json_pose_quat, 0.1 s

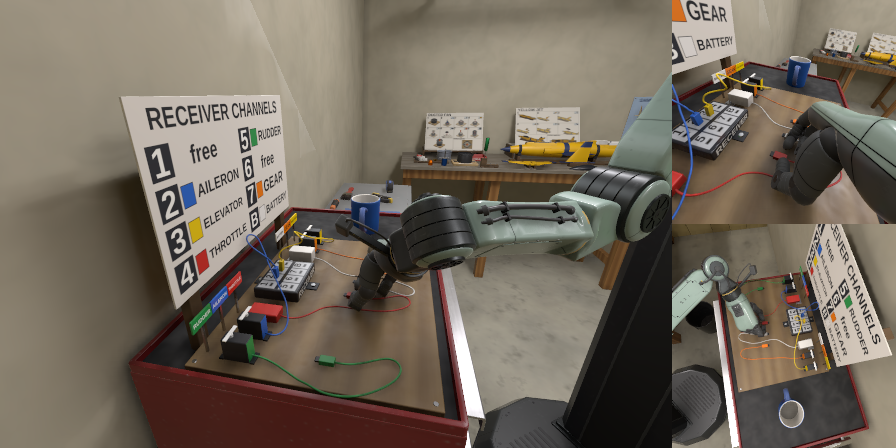R 684 -163 3, 35 -28 -89, -61 -79 1, 7, tips 22 38 129, 24 75 131, 8 53 89, -13 48 80. Camera 888 269 345, -33 -86 -38, -93 37 -2
{"arm": {"position": [0.684, -0.163, 0.003], "rotation": [0.077, 0.921, -0.314, 0.217], "gripper": 0.007, "thumb": [0.022, 0.038, 0.129], "index": [0.024, 0.075, 0.131], "middle": [0.008, 0.053, 0.089], "ring": [-0.013, 0.048, 0.080]}}

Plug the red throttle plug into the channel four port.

{"arm": {"position": [0.684, -0.162, -0.004], "rotation": [0.075, 0.921, -0.314, 0.220], "ring": [-0.014, 0.048, 0.080]}}
